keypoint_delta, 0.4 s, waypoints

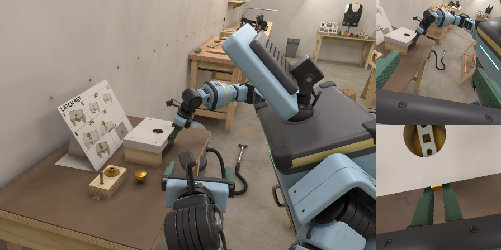R -20 628 1238, -33 94 8, 26 0 97, 15. L 52 359 558, 10 12 99, 99 -3 -9, 110. Camera 724, 3 41 91, 100 -7 0

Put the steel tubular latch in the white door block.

R499500501493498481502498520 L500500501497500501497501498
